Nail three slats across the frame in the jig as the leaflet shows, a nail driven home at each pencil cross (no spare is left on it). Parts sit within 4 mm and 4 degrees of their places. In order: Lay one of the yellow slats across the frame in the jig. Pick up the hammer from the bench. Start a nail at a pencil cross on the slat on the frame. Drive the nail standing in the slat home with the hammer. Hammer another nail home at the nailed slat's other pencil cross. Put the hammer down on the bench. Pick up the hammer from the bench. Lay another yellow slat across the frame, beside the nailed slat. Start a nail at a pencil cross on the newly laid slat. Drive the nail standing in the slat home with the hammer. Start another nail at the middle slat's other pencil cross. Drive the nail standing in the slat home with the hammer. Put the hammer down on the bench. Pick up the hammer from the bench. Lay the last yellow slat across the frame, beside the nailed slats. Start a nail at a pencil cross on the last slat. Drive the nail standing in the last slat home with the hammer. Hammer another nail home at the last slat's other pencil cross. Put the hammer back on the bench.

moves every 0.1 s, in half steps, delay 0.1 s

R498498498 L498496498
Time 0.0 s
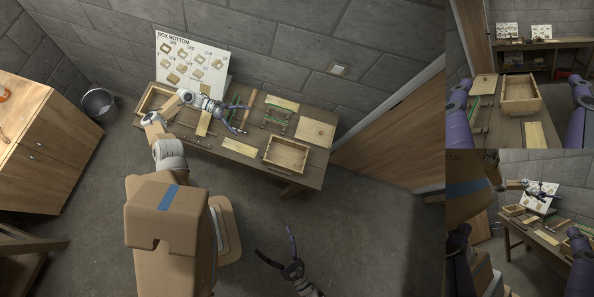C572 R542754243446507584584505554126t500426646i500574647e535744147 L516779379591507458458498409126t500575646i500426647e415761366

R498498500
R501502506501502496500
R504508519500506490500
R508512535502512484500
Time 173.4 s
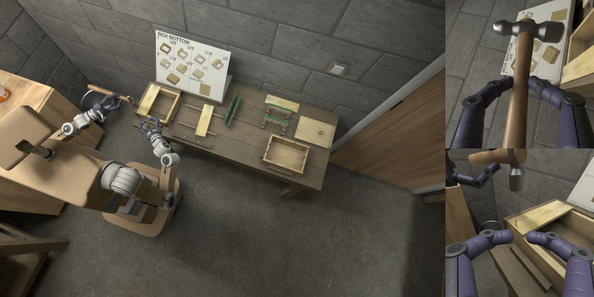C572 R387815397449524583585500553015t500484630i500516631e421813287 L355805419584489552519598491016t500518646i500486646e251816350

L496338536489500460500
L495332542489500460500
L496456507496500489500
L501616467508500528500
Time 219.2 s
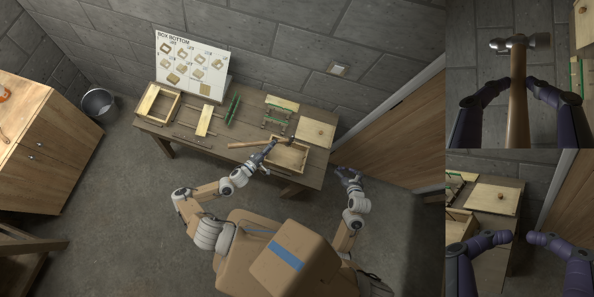C572 R641795324516558580598500480015t500484630i500516631e615798223 L553777350571500571500600500015t500514645i500482646e449783284

B502529500
B502533500
B503538500
B504543500
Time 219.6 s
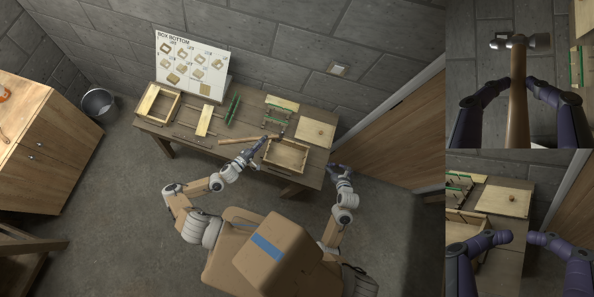C572 R629795330516558580598500480015t500484630i500516631e604798228 L541777355571500571500600500015t500514645i500482646e437783289

B503547500
B503550500
B504555500
B504557500
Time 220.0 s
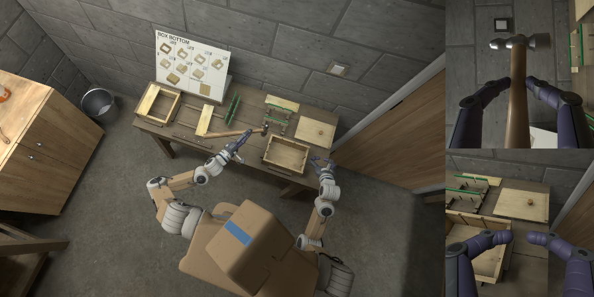C572 R611795338516558580598500480015t500484630i500516631e585798236 L522777363571500571500600500015t500514645i500482646e419783297

B504561500
B505564500
B505565500
B505568500
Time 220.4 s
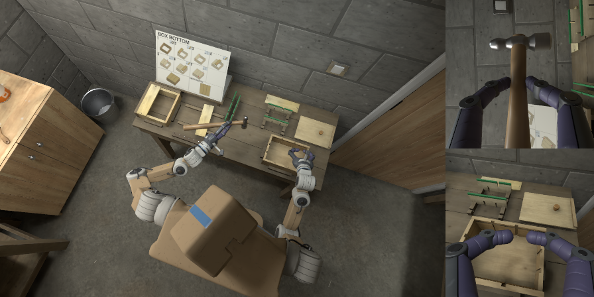C572 R586794348516558580598500480015t500484630i500516631e561798247 L498777374571500571500600500015t500514645i500482646e395783308

B505571500
B505572500
L498496498 B505572500
B505575501
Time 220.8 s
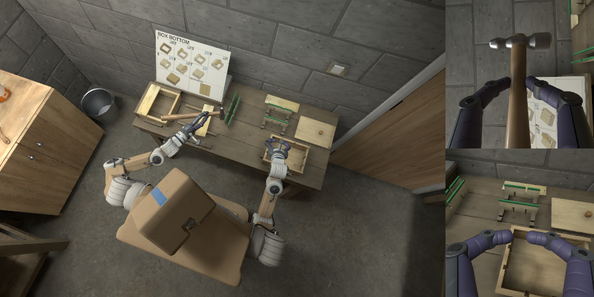C572 R558794361516558580598500480015t500484630i500516631e534798259 L470777386571500571500600500015t500514645i500482646e367783320

B505575501
B506575500
B506574500
B505575500
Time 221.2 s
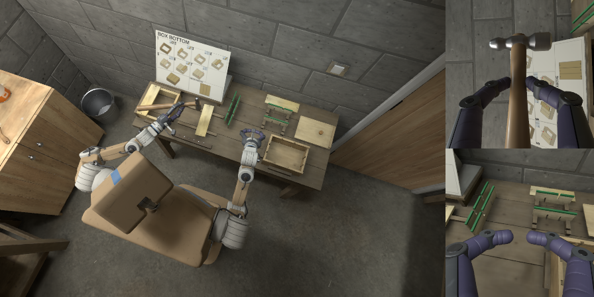C572 R528794374516558580598500480015t500484630i500516631e504798272 L440777399571500571500600500015t500514645i500482646e337783333

B505572500
B505571500
B505569500
B505568500
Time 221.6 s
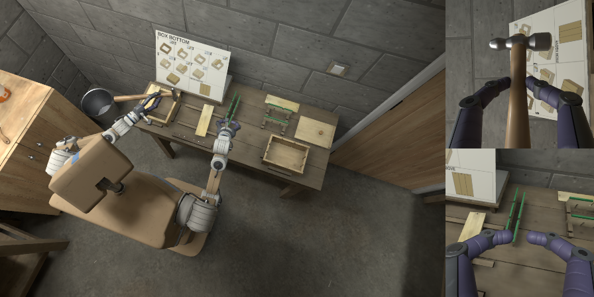C572 R499794387516558580598500480015t500484630i500516631e475798285 L411777412571500571500600500015t500514645i500482646e308783346

B505565500
B505564500
B504562500
B503558500
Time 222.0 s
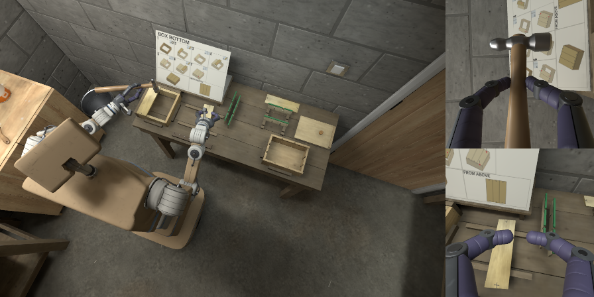C572 R473795399516558580598500480015t500484630i500516631e448798297 L385777425571500571500600500015t500514645i500482646e281783358

B504555500
B504551500
B504547500
B503543500
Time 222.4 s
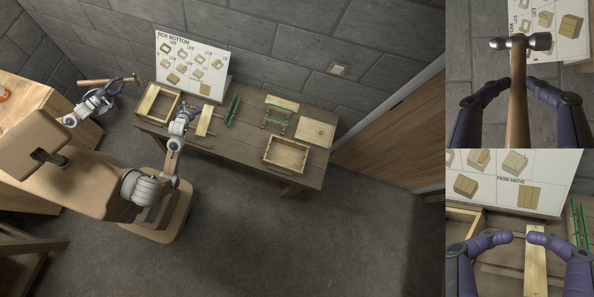C572 R450795409516558580598500480015t500484630i500516631e426798307 L362777434571500571500600500015t500514645i500482646e259783368

B503538500
B503534500
B502529500
B501525500
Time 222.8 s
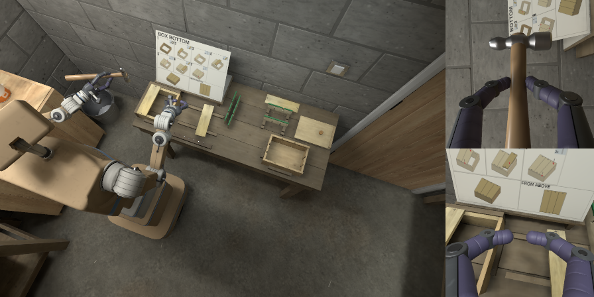C572 R435794416516558580598500480015t500484630i500516631e410798314 L346777441571500571500600500015t500514645i500482646e244783375

B501520500
B501515500
B501510500
hold
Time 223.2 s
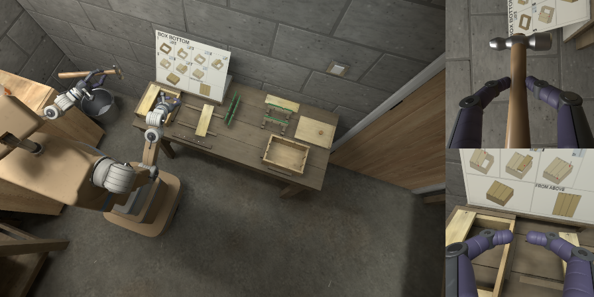C572 R426794419516558580598500480015t500484630i500516631e402798317 L338777444571500571500600500015t500514645i500482646e235783378

hold
hold
hold
hold
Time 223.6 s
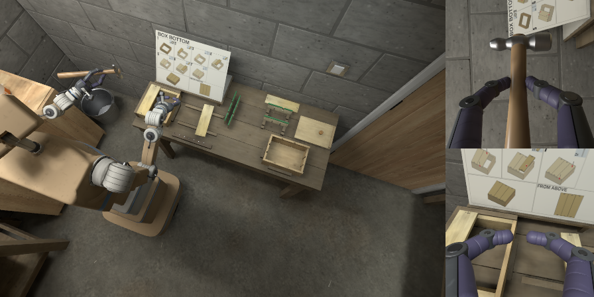C572 R426795420516558580598500480015t500484630i500516631e401798318 L338777445571500571500600500015t500514645i500482646e234783379

hold
hold
hold
R501500496 L501498496
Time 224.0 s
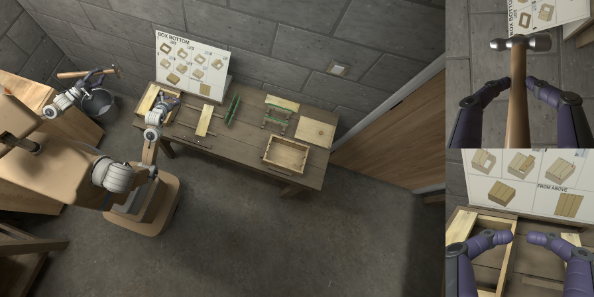C572 R426794420516558580598500480015t500484630i500516631e401798318 L337777445571500571500600500015t500514645i500482646e234783379

R501510496e502512502 L501508496e507524487
R500528498e501530504 L500524498e514552476
R500542498e502542502 L501540496e514566473
R500548498e500544500 L501548496e517568471
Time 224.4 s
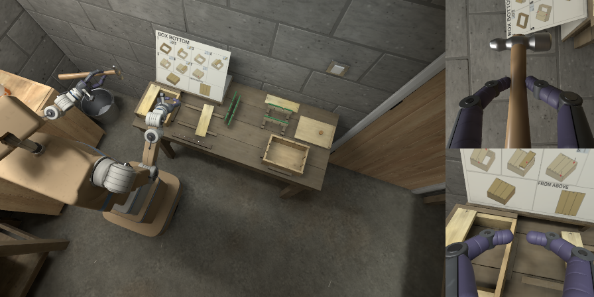C572 R426798420516558580598500480015t500484630i500516631e401801318 L337780445571500571500600500015t500514645i500482646e235789376

R501550496e500544498 L500548498e516564473
R501542496e500542500 L500540498e515558479
R500530498e502540509 L501528496e516556483
R500512498e501528513 L501512496e515544487
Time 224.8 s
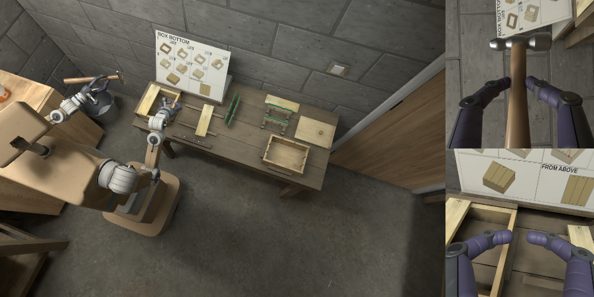C572 R426809419516558580598500480015t500484630i500516631e401811317 L337791445571500571500600500015t500514645i500482646e238802370

L500498498e510520492
hold
hold
hold
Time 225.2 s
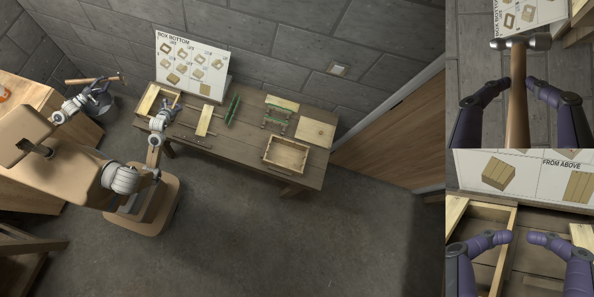C572 R426810420516558580598500480015t500484630i500516631e401815318 L337793445571500571500600500015t500514645i500482646e240808368

hold
Re514500501
R500498498e533500499
Re541496499
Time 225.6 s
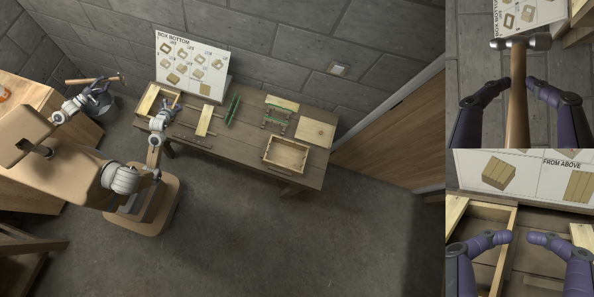C572 R426811420516558580598500480015t500484630i500516631e405815318 L337793445571500571500600500015t500514645i500482646e240808368

Re543494502
Re542492504
Re546490506
Re548486507
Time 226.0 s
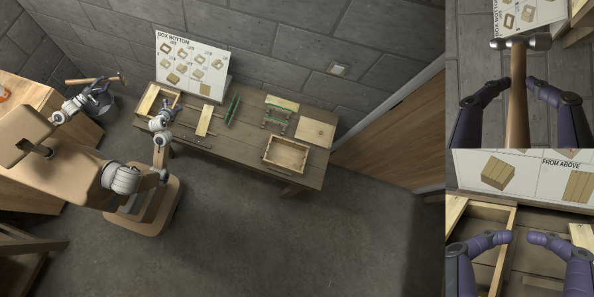C572 R426811420517558580598500480015t500484630i500516631e413813317 L337793445571500571500600500015t500514645i500482646e240808368

R482500488505490503500e520498492
R459504472512476503500e482512471
R445506463516468504500e476518453
R443504462516466504500e500510445
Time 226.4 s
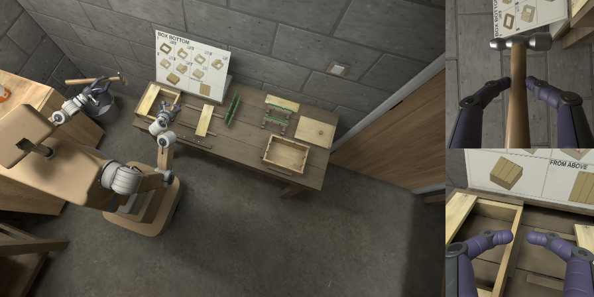C572 R422811417510554584599501488015t500484630i500516631e417813314 L338793445571500571500600500015t500514645i500482646e240808368

R445506463516466504500e514504440
R445506463518466504500e510504441
R445506463518466504500
R444506465518466504500
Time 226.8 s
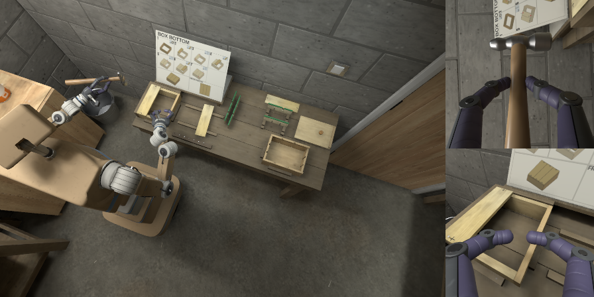C572 R409812409487544589599504513015t500484630i500516631e417815301 L338793445571500571500600500015t500514645i500482646e240808368

R444506465518466504500 Lt500474486i500541475
R444506465516466502500
R444504465516466502500
R446504465518468504500
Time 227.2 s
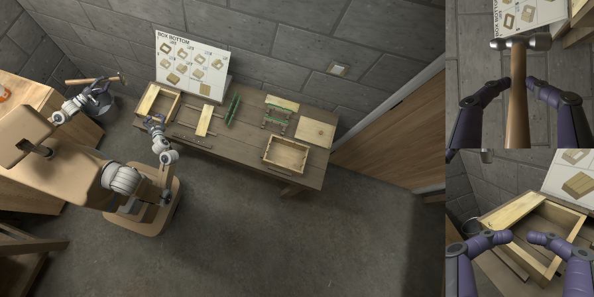C572 R396814402464532587593502538015t500484630i500516631e417815291 L337793445571500571500600500015t500514645i500483646e240808368

R461504473512476503500
R482500488
hold
hold
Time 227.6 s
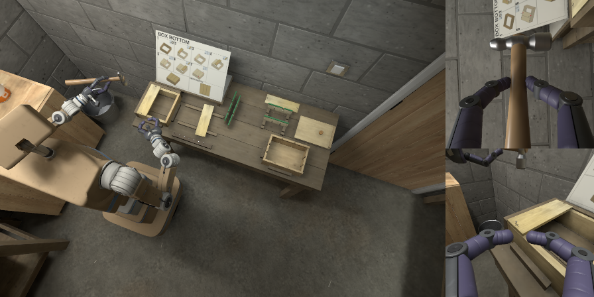C572 R388815397449525583585500552015t500484630i500516631e417815288 L337793445571500571500600500015t500515645i500483646e240808368

L521488462502508492500
R500498498502500500500 L541482427504516484500
L548480415506520481500
L551480413506522481500
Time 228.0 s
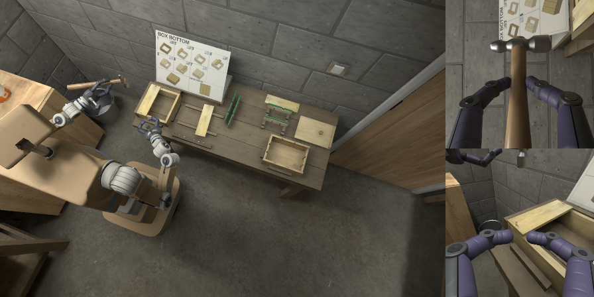C572 R387815397449524583585500552015t500484630i500516631e417815288 L342792438574496567505600501015t500515645i500483646e241810365

L550482417504520481500
L547482420504518482500
L528486451503512488500
L509492479
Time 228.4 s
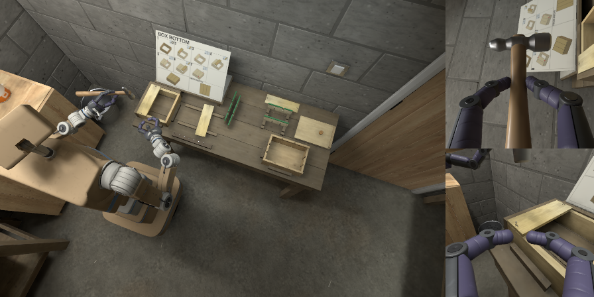C572 R388815397449524583585500552015t500484630i500516631e417815288 L353788420582483555518598503015t500515645i500483646e246813358

hold
hold
hold
hold
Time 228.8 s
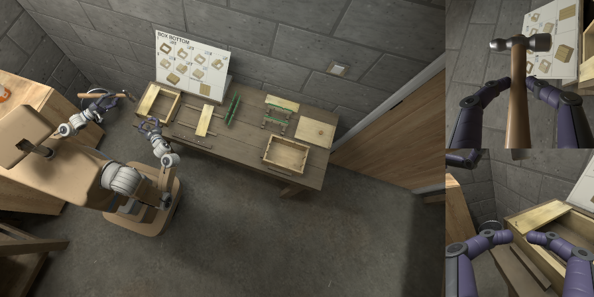C572 R388815397449524583585500552015t500484630i500516631e417815288 L354788417583481553520598503015t500515645i500483646e246813357

hold
L501516494501500504500
L513624470501500533500
L519700451501500551500
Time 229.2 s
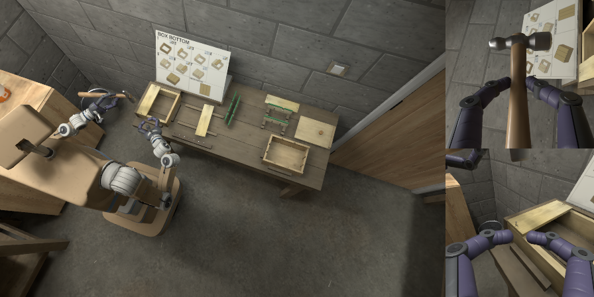C572 R388815397449524583585500552015t500484630i500516631e417815288 L354789417583482553519598503015t500515645i500483646e246813357

L501536488500500508500
L484336535499500459500e501494541
L483326539499500459500t500470484i500535478e504492546
L494450509501500488500
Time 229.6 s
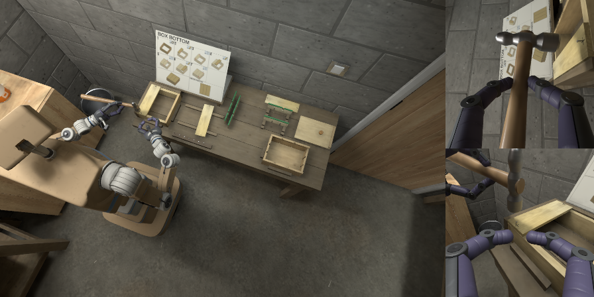C572 R388815397449524583585500552015t500484630i500516631e417815288 L355796415584487553513599504016t500517646i500485646e245813356

L509616469502500527500
L518698449501500549500
L503538486500500510500
L486338536499500461500
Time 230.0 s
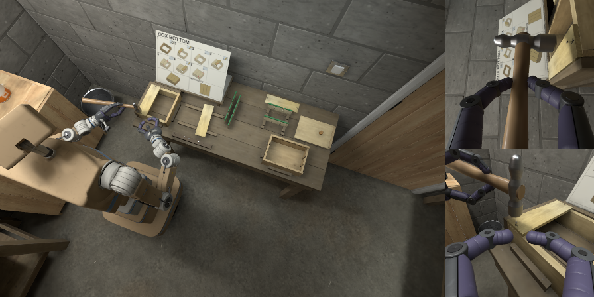C572 R388815397449524583585500552015t500484630i500516631e417815287 L356812412585498553500600504015t500516646i500484645e245814352

L483330539499500459500i500535480
L492450508501502488500i500537477
L509616469502500529500
L518698449501500549500e497506460
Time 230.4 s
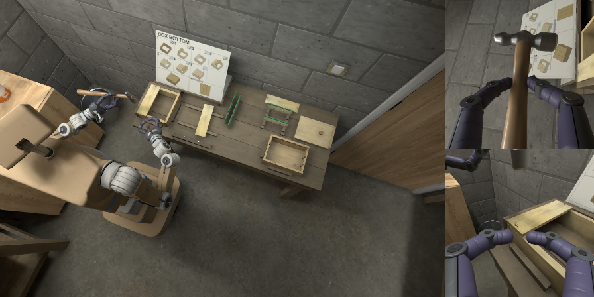C572 R388815397449524583585500552015t500484630i500516631e417815287 L355793417584485553515599504015t500516645i500484646e245813354

L504540484500500508500e497502495
L484340535499500461500e503496540
L483328539499500459500i500535480
L494450509501500488500i500537478
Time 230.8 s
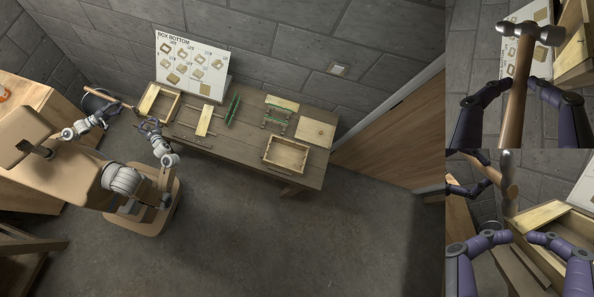C572 R388815397449524583585500552015t500484630i500516631e417815288 L355796415584487553513599503016t500517646i500485646e245813356

L511614470502500529500
R499496496 L518696449501500549500
L501536486500500508500
L483332537499500459500
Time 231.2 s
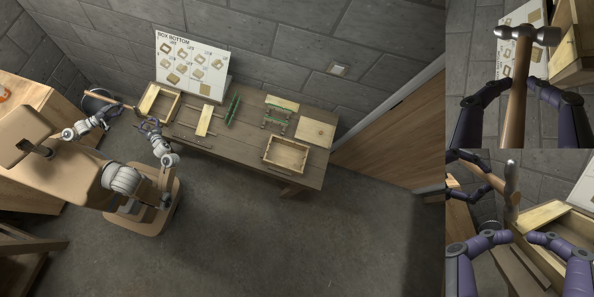C572 R388815397449524583585500552015t500484630i500516631e417815288 L357812412585499553499600504016t500516645i500484646e245814352

L485334538499500459500i500539475
L493430513
hold
hold
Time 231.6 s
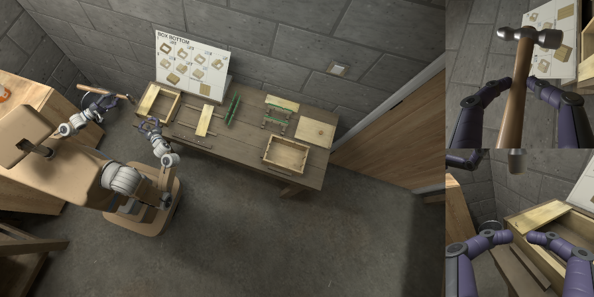C572 R388815397449524583585500552015t500484630i500516631e417815288 L354788417583482553519598503016t500516645i500484646e246814357

hold
L498496500500500498500
hold
L498498500498500498500
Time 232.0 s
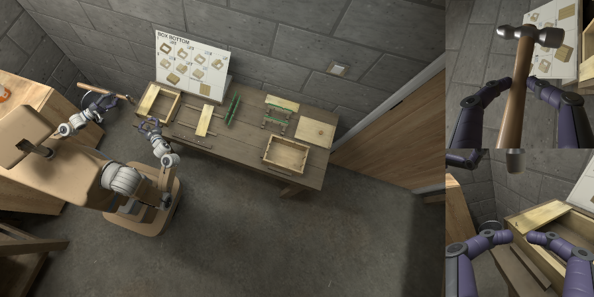C572 R388815397449524583585500552015t500484630i500516631e417815288 L354788417583482553519598503016t500516645i500484646e246814357

L501500506492502490500
L502502517486504482500
L501504521482504479500
L502504519482504479500
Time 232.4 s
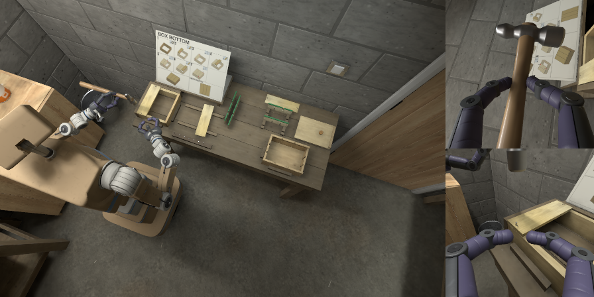C572 R388815397449524583585500552015t500484630i500516631e417815288 L355789419582480553526597498016t500516645i500484646e247814358

L500500510489502487500
hold
hold
hold
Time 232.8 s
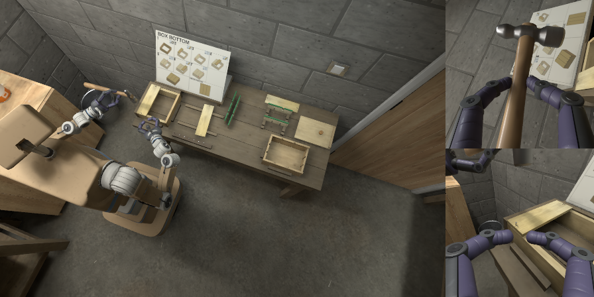C572 R388815397449524583585500552015t500484630i500516631e417815288 L355790422581477553534593489016t500516645i500484646e249814358

L500496498
L501516494501500504500
L505624468505500530500e484498482
L508700446509500549500
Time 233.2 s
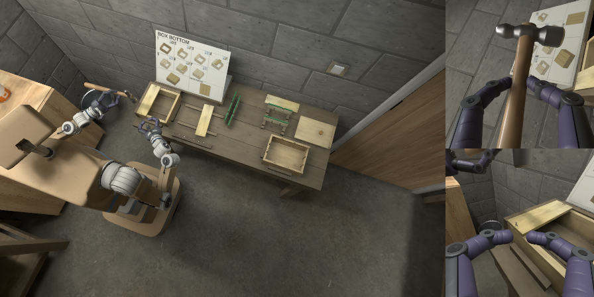C572 R388815397449524583585500552015t500484630i500516631e417815288 L355791422582478553532594489016t500516645i500484646e249814357

L499540485502500509500
L493334537490500461500
L493330541492500461500i500536478
L496454507499500487500
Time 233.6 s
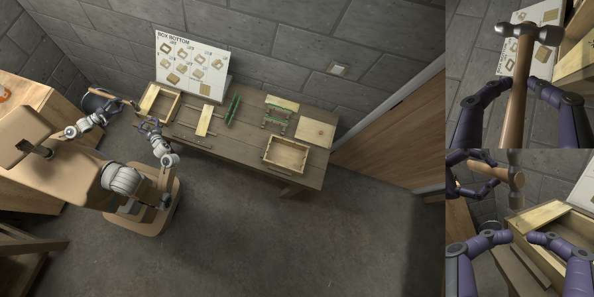C572 R388815397449524583585500552015t500484630i500516631e417815288 L355798420583482553527596490015t500517646i500485646e248814356

L503614468506500526500
L506698446512500548500
L499542485504500511500e492498498
L493332539490500461500
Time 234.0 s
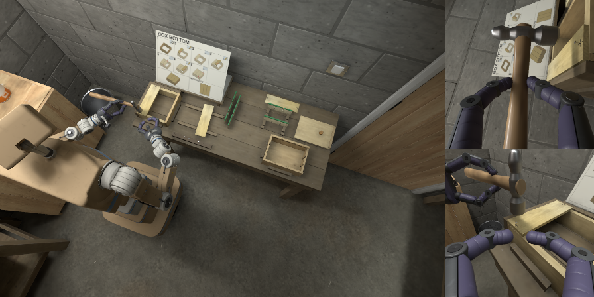C572 R388815397449524583585500552015t500484630i500516631e417815287 L356814416584491553515599493015t500516645i500484646e247814353

L493332541490502461500
L496448509497502487500
L503616468506500528500
L506696446512498548500
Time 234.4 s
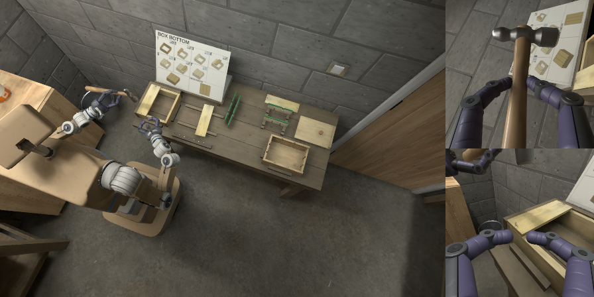C572 R388815397449524583585500552015t500484630i500516631e417815288 L355792422582479553532594488015t500516645i500484646e248814358

L500542484504500509500
L495336538493500459500
L494328544491500459500
L496452509496500489500
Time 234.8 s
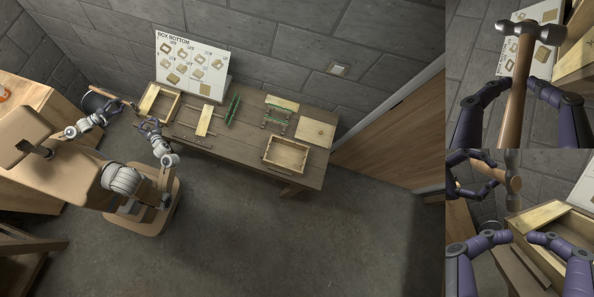C572 R388815397449524583585500552015t500484630i500516631e417815288 L355798420583482553527596491015t500516645i500484646e248814356

L502616466506500528500e482498481
L507696444512500548500
L499540485502500509500
L493334541491500459500
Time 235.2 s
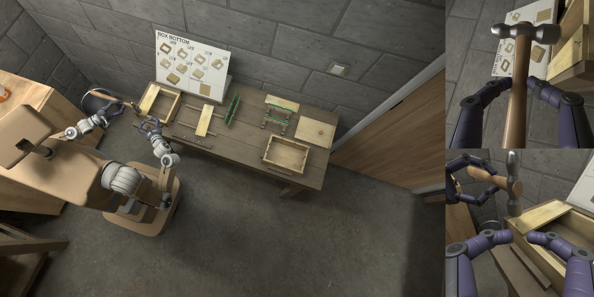C572 R388815397449524583585500552015t500484630i500516631e417815287 L356814416584491553514599493015t500515645i500483646e247814353

L493332541492502461500
L496452507498502489500
L503616468506500528500
L508696446510498547500
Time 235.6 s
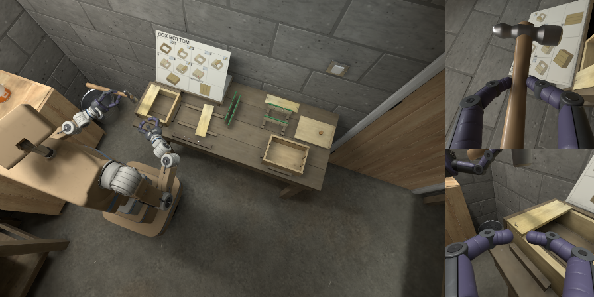C572 R388815397449524583585500552015t500484630i500516631e417815288 L355792422582479553532594489015t500516645i500484646e248814358

L499538485502500509500e497500495
L493332539493500459500e510496539
L493330541493500459500e513498540
L495432513496500483500e507500514
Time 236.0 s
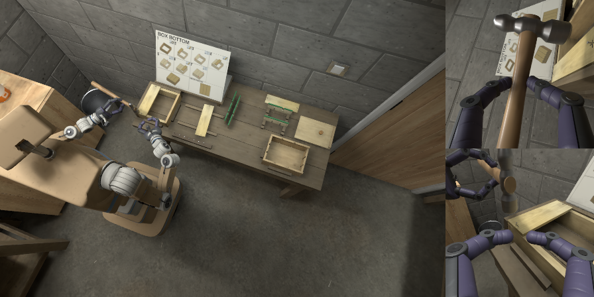C572 R388815397449524583585500552015t500484630i500516631e417815288 L355798420583482553527596491015t500516645i500484646e247814357

Le502502500
hold
hold
hold
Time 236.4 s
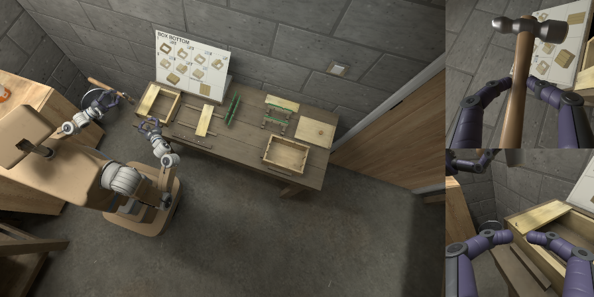C572 R388815397449524583585500552015t500484630i500516631e417815287 L355790422581477553534593489016t500516645i500484646e248814358

hold
hold
L505494505495502503500
L509492512490502506500
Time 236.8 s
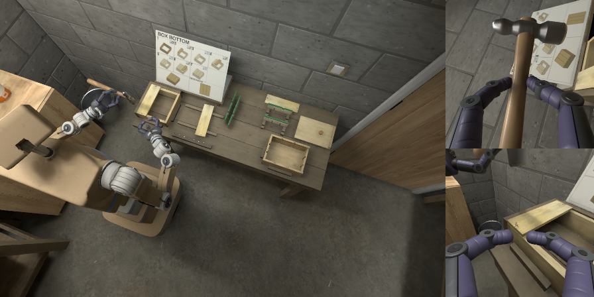C572 R388815397449524583585500552015t500484630i500516631e417815288 L355790422581477554534593489015t500516645i500484646e248814358

L506494510493502505500
L501516496499500506500
L501624467509500531500
L502700447516500549500
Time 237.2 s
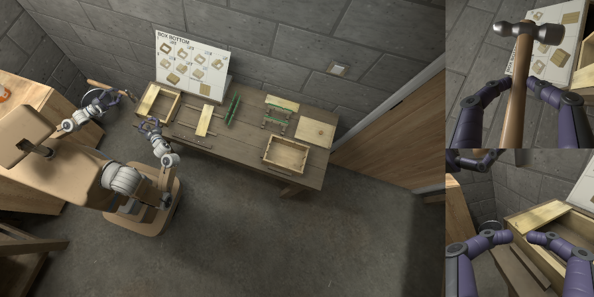C572 R388815397449524583585500552015t500484630i500516631e417815288 L356791424583483554529595485015t500516645i500484646e249813361

L499538485502500509500
L497334538486500462500
L497328540489500460500
L498448508497500487500
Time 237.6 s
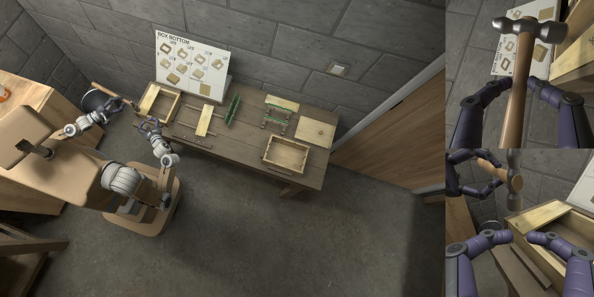C572 R388815397449524583585500552015t500484630i500516631e417815288 L356798422584488553523596486015t500516645i500484646e248814359

L501616467508500527500
L500698445516500547500e480502461
L497538487504500509500
L497336540488500462500
